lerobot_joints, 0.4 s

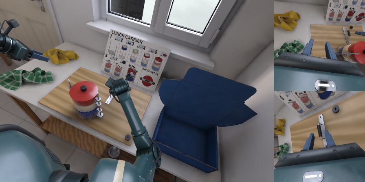R joints 33 18 -32 107 -157 84 57, 554 -98 847, 62 23 -75, -16 -90 -41, 36. L joints 118 68 -115 114 -96 44 22, 532 252 982, 62 -33 -71, -47 -88 0, 40. Torso joints 315. Base. Camera 74 -215 1387, 67 -1 -74, 15 -98 14
{"right_j1.pos": 33.2, "right_j2.pos": 18.1, "right_j3.pos": -32.0, "right_j4.pos": 107.4, "right_j5.pos": -157.4, "right_j6.pos": 84.1, "right_j7.pos": 57.2, "right_grip.pos": 32, "left_j1.pos": 117.7, "left_j2.pos": 68.3, "left_j3.pos": -115.2, "left_j4.pos": 113.8, "left_j5.pos": -95.6, "left_j6.pos": 44.2, "left_j7.pos": 21.8, "left_grip.pos": 36, "t1.pos": 315.2, "forward.pos": 0.0, "left.pos": 0.0, "turn_left.pos": 0.0}

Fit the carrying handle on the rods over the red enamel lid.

{"right_j1.pos": 35.0, "right_j2.pos": 18.5, "right_j3.pos": -36.7, "right_j4.pos": 100.8, "right_j5.pos": -157.2, "right_j6.pos": 77.9, "right_j7.pos": 58.6, "right_grip.pos": 32, "left_j1.pos": 117.7, "left_j2.pos": 68.3, "left_j3.pos": -115.2, "left_j4.pos": 113.9, "left_j5.pos": -95.7, "left_j6.pos": 44.2, "left_j7.pos": 21.9, "left_grip.pos": 36, "t1.pos": 315.4, "forward.pos": 0.0, "left.pos": 0.0, "turn_left.pos": 0.0}
